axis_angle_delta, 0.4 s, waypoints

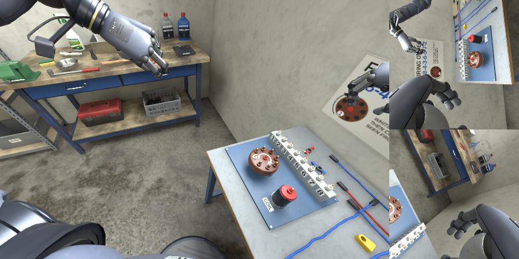R 508 -316 413, 27 -21 -94, 63 78 0, 32, tips 15 22 124, 24 69 126, 6 70 125, -10 40 66, -22 39 60. L 480 226 449, 58 -6 -81, 22 97 8, 32, tips 15 -22 124, 24 -69 126, 6 -70 125, -10 -40 66, -22 -39 60. Base. Camera 127 19 639, 65 16 -74, 24 -97 0

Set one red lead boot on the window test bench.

right position: 0.8 -4.2 -5.9; rotation: 0.16 0.15 -0.98 17.8; gripper: 2.1; thumb: 0.0 1.0 -0.2; index: -0.1 -0.5 -0.1; middle: 0.0 -0.6 -0.1; ring: 0.0 0.0 -0.1; little: 0.0 0.0 -0.2
left position: -0.1 0.1 -2.5; rotation: 0.04 -0.51 -0.86 9.3; gripper: 2.1; thumb: 0.0 -1.1 -0.2; index: -0.1 0.5 -0.1; middle: 0.0 0.5 -0.1; ring: 0.0 0.0 -0.2; little: 0.0 0.0 -0.2
base: 0.0 0.0 0.0
